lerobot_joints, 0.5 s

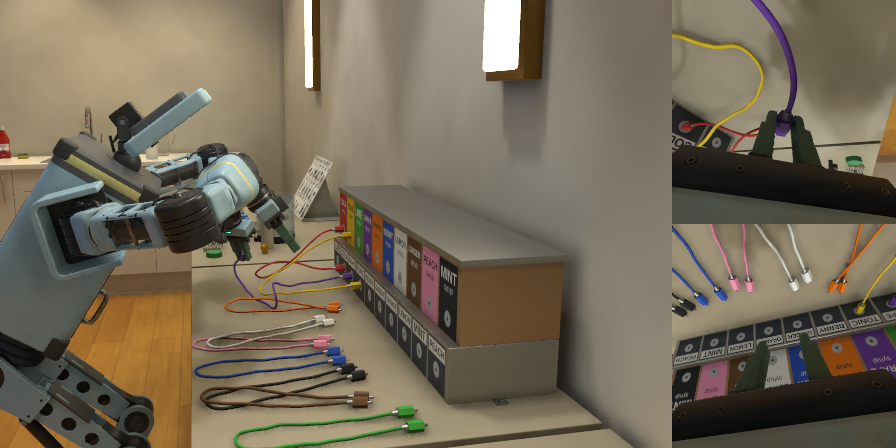R joints 137 55 -84 127 -107 87 -108, 522 -226 222, 58 0 -82, 0 100 0, 38. L joints 140 31 -106 128 82 -100 148, 438 175 107, 29 38 -88, -79 61 0, 19. Torso joints 311. Base. Camera 296 -1735 557, 21 96 -19, 98 -21 -1
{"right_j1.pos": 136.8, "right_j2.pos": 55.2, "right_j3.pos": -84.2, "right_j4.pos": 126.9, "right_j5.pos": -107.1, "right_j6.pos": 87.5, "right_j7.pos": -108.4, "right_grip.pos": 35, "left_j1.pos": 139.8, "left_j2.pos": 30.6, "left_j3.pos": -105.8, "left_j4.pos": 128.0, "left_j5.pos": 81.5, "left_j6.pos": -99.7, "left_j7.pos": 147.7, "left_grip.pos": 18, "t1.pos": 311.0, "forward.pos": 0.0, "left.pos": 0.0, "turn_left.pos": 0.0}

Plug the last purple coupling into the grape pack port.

{"right_j1.pos": 137.2, "right_j2.pos": 55.2, "right_j3.pos": -84.0, "right_j4.pos": 126.9, "right_j5.pos": -106.7, "right_j6.pos": 87.7, "right_j7.pos": -108.6, "right_grip.pos": 35, "left_j1.pos": 145.2, "left_j2.pos": 36.7, "left_j3.pos": -100.9, "left_j4.pos": 123.6, "left_j5.pos": 82.4, "left_j6.pos": -93.6, "left_j7.pos": 116.7, "left_grip.pos": 0, "t1.pos": 307.9, "forward.pos": -0.1, "left.pos": 0.0, "turn_left.pos": 0.0}
